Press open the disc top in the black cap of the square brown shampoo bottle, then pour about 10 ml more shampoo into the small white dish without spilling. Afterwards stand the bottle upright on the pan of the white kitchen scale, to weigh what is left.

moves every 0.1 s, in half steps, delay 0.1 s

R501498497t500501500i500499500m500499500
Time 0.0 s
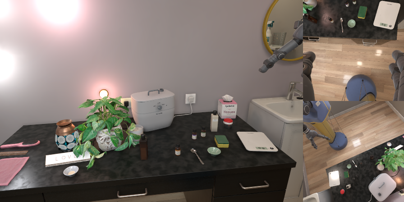C519 R620537427477593529597520513152t500408677i515590678m485590678e629368336

R489504502503496501500t500509500i500491500m500491500
R473512510506492501500t500512500i500488500m500488500
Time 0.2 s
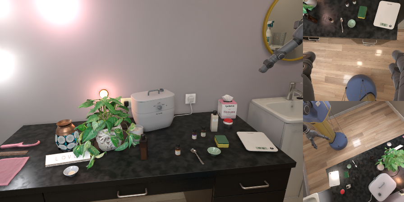C519 R619537427477593529597520513152t500409677i515589678m485589678e629368336

R454524517509488504500t500511499i500489499m500489499e447520555
R438534525513484506500t500508499i500490499m500490499e439528569
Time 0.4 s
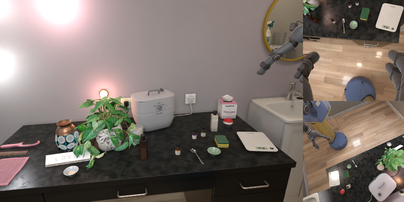C519 R615539429475592530596520517139t500418677i515580679m485580679e628369339

R429540530515480505500t500507500i500489500m500489500e463530580
R426542532516476507500t500506500i500488500m500488500e480532588
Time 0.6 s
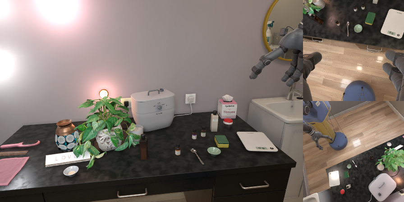C519 R607544432472590533595521525128t500423676i515574678m485574678e620372346

R424542533519474507500t500506500i500488500m500488500e485536597
R423542532520474509500t500507500i500488500m500488500e489540599
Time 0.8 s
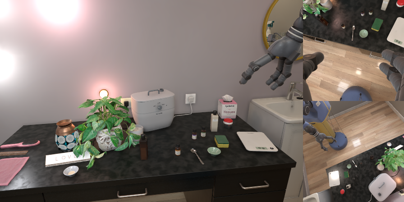C519 R599549437467587535591521535117t500427677i515566678m485566678e616375354

R423542532520474509500t500508500i500488500m500488500e495546602
R428540528520472509500t500508500i500488500m500488500
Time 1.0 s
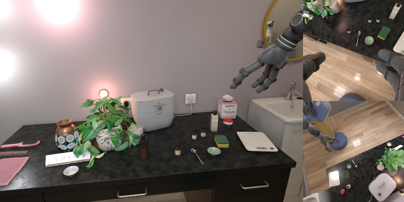C519 R590554441461584538587520545106t500431677i515559678m485559678e614379364

R433536528521470511500t500509500i500495500m500495500e495554598
R437534528522472510500t500509500i500496500m500496500e461566588
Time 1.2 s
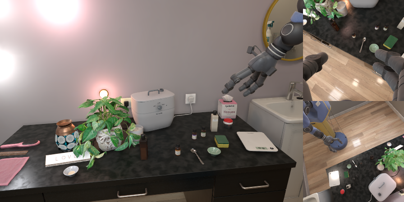C519 R582559444454580539581519556094t500436677i515552678m485552678e614384374

R437534528522472510500t500510500i500498500m500498500e432574580
R436534526521470508500t500499500e423584577
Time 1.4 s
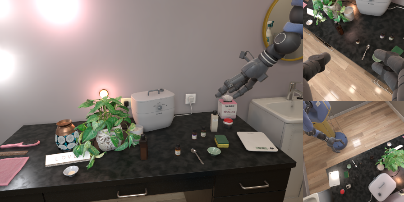C519 R574563448447575540573517566087t500442677i515551678m485551678e609390382

R437536528520470509500t500510499i500488499m500488499e423592574
R439534527521470511500t500504500i500499500m500499500e426598570
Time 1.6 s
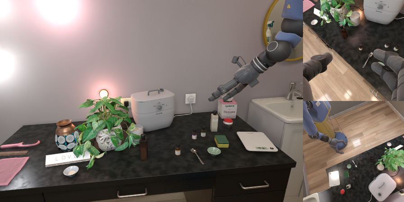C519 R567567451441571539565513575084t500443677i515550678m485550678e599398388

R440534528522470510500e425604566
R438534529521472511500e426608558
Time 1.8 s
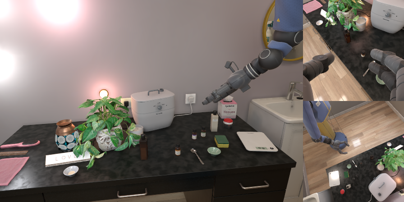C519 R559571454435566537556509582074t500449676i515545678m485545678e590408394

R442532524518474510500e440602552
R455524519516478507500e472576546
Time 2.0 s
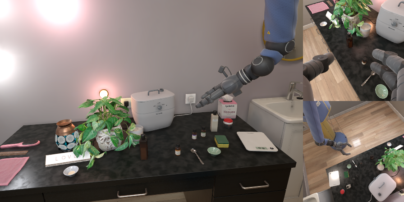C519 R552575458429562534547505588078t500448677i515548678m485549678e581419399

R471512511511486507500
R489504502506494506500
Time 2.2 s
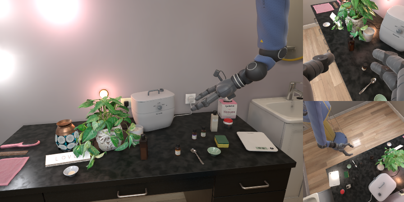C519 R548578460426559532540501592078t500448677i515549678m485549678e577427403

hold
hold
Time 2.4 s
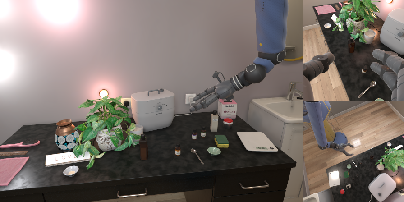C519 R547579460424557532539500592078t500448677i515549678m485549678e577429406

R498496497
hold
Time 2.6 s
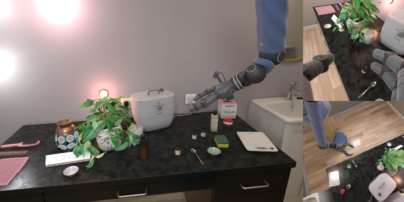C519 R547578460424557532539500592078t500448677i515549678m485549678e578429406

R501496497
R502494496
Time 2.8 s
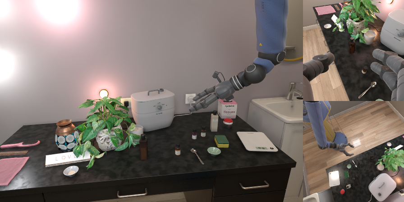C519 R547578460424557532539500592078t500448677i515549678m485549678e577429406

hold
R500494496
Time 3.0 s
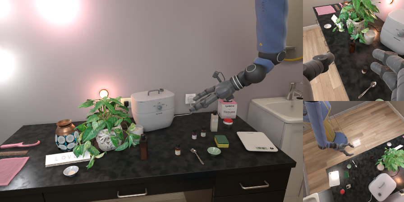C519 R547578460424557532539500592078t500448677i515549678m485549678e578429406

hold
hold
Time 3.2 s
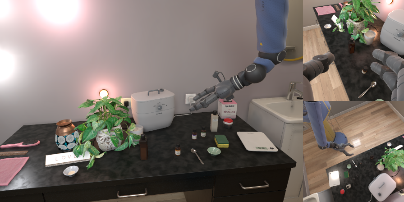C519 R547578460424557532539500592078t500448677i515549678m485549678e578429406

R483508503499496498500
R464520513501492497500
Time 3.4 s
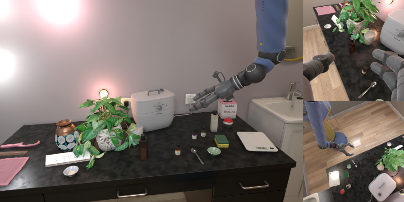C519 R546578460424557531539500592078t500448677i515549678m485549678e577429406

R441534523501490497500
R425544531500490496500e422576488
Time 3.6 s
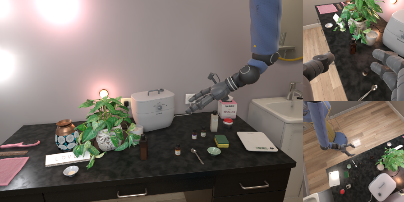C519 R541581462424558529535500594078t500448677i515549678m485549678e574431405

R420548534500488496500e416586486
R416548531500488496500e420594486
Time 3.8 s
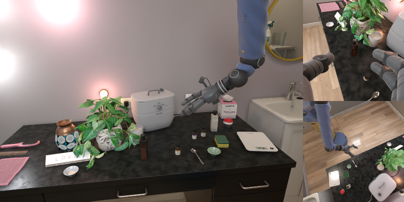C519 R532587466423560525531500595078t500448677i515549678m485549678e566438404

R420546531501488497500e428594486
R419546529501488497500e443590491
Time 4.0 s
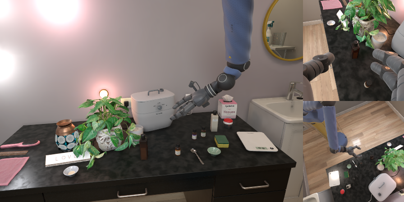C519 R523593470423561520526500597078t500448677i515549678m485549678e558447402

R420544531501488497500e443598488
R419546532501488497500e454598494
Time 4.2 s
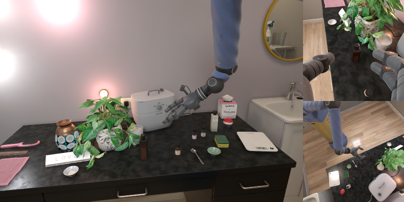C519 R513598474423562516521500598078t500448677i515549678m485549678e551456400

R419548532501488497500e459602495
R421546533501488497500e467598497
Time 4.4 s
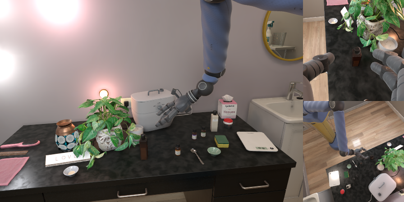C519 R504604478423563512516500599078t500448677i515549678m485549678e546466399

R437536523501492497500e484574505
R456524516502494499500e496552509
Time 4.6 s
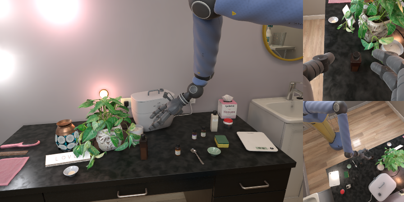C519 R496610482424564508511501599078t500448677i515549678m485549678e542477398

R479508508
hold
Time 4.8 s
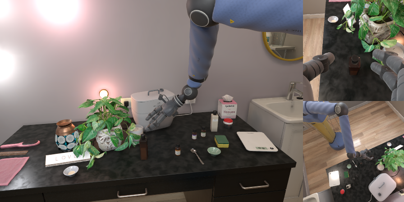C519 R491612483424564507509500600078t500448677i515549678m485549678e541481398

hold
hold
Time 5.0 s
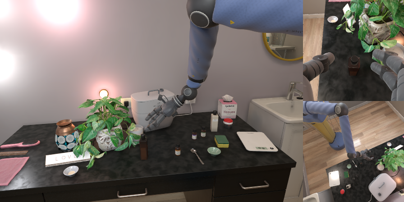C519 R491612484424564507509500600078t500448677i515549678m485549678e541482399

R501496497500500500500
hold
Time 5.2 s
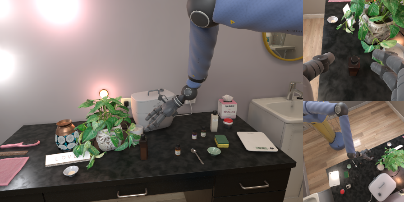C519 R491612483424564507509500600078t500448677i515549678m485549678e541482398

R497500507e502526511
R493506523e498548508
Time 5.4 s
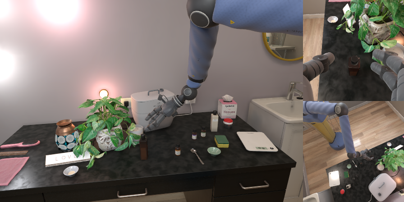C519 R491612484424564507509500600078t500448677i515549678m485549678e541482398

R488516541e506564520
R482526558500498500500e523576540
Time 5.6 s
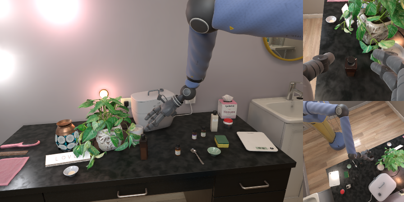C519 R490614487424564507509500600078t500448677i515549678m485549678e540486399

R485530559e523582537
R491532539e514574526
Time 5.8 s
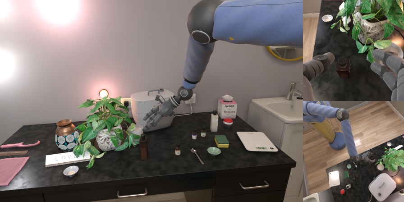C519 R488617495424564506508501600078t500448677i515549678m485549678e542493402

R496522517e510550515
R499506503
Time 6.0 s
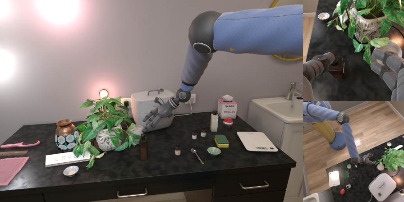C519 R487621499424564505508501600078t500448677i515549678m485549678e543500404

hold
hold
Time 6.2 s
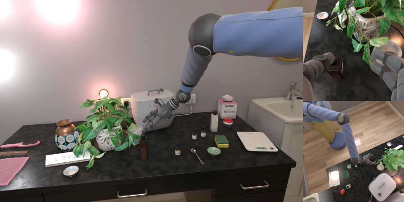C519 R487622499424564506508500600078t500448677i515549678m485549678e543502404

hold
hold
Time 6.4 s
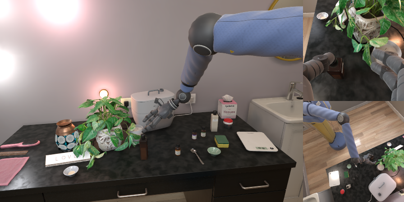C519 R487622499424564506508500600078t500448677i515549678m485549678e543502404

hold
R500500496
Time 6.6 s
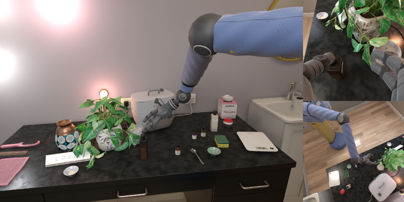C519 R487622499424564506509500600078t500448677i515549678m485549678e543502404

R498504497
R497504495
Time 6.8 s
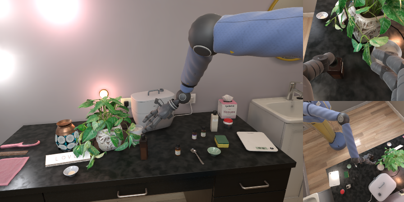C519 R487622499424564506509500600078t500448677i515549678m485549678e543502404

R498504497
R500504496
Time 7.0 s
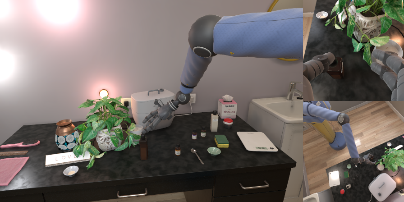C519 R486623499424564506508500600078t500448677i515549678m485549678e543503404

R501504497
R501504497
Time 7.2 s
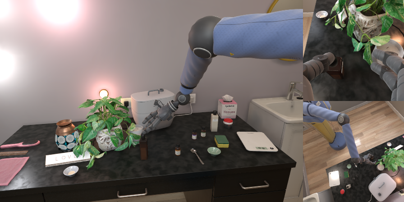C519 R486624499424564506509500600078t500448677i515549678m485549678e543504404

R501504497t500501500
R501504497
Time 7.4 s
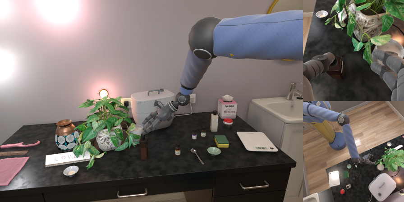C519 R486625499423564506508500600078t500448677i515549678m485549678e544504405

R501506497
R501508497
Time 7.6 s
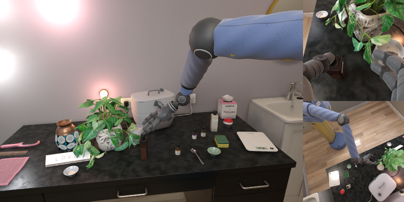C519 R486625499423564506508501600078t500449677i515549678m485549678e544505405

R501496497500500500500
R501496497502500499500t500501500
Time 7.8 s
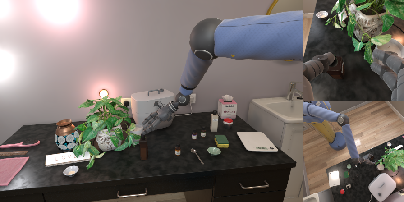C519 R486625499423564505508502600078t500449677i515549678m485549678e544505405

hold
hold
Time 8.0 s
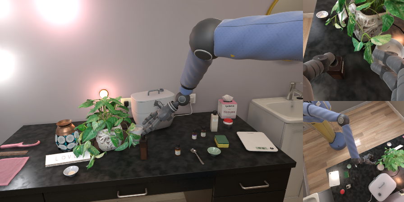C519 R486625499423564505508501600078t500449677i515549678m485549678e544505405

Rt500501500
hold
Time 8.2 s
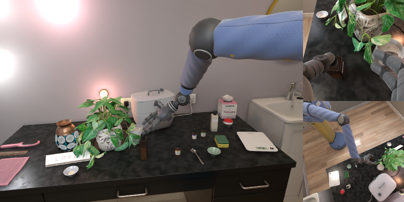C519 R486625499423564506508501600077t500449676i515549678m485549678e544505405

R501496497
R502486496
R503476493
